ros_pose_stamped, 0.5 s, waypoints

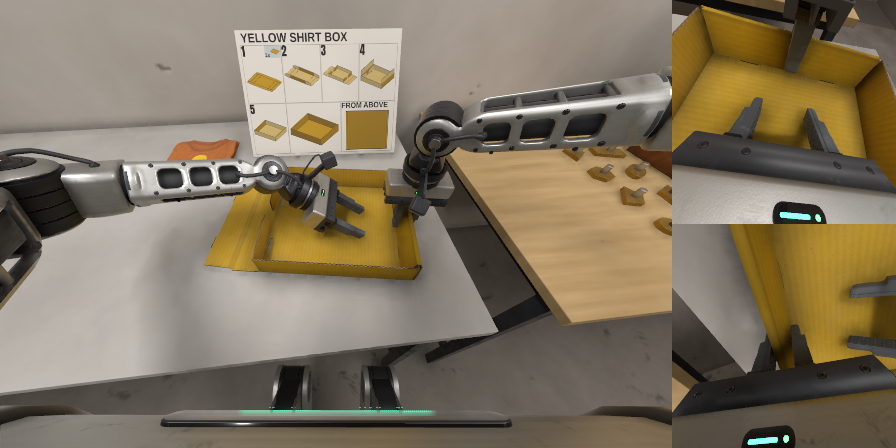R 423 -145 24, 0 2 -100, 6 100 2, 20. L 429 -48 18, -4 -82 -57, -100 5 0, 59. Base. Head 0 52. Camera 115 0 400, 62 0 -78, 0 -100 0
right_pose: {position: {x: 0.4228, y: -0.1447, z: 0.0240}, orientation: {x: 0.030, y: 0.999, z: 0.009, w: 0.000}}
right_gripper: {position: 0.0202}
left_pose: {position: {x: 0.4292, y: -0.0482, z: 0.0178}, orientation: {x: 0.608, y: -0.643, z: 0.321, w: 0.338}}
left_gripper: {position: 0.0590}
base: {forward: 0.0000, left: 0.0000, turn_left: 0.000}
head: {pan: 0.001, tilt: 0.899}

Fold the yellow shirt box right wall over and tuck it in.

right_pose: {position: {x: 0.4237, y: -0.1480, z: 0.0270}, orientation: {x: 0.030, y: 0.999, z: 0.017, w: 0.000}}
right_gripper: {position: 0.0103}
left_pose: {position: {x: 0.4274, y: -0.0473, z: 0.0099}, orientation: {x: 0.611, y: -0.645, z: 0.315, w: 0.334}}
left_gripper: {position: 0.0580}
base: {forward: -0.0002, left: 0.0000, turn_left: 0.000}
head: {pan: 0.003, tilt: 0.898}
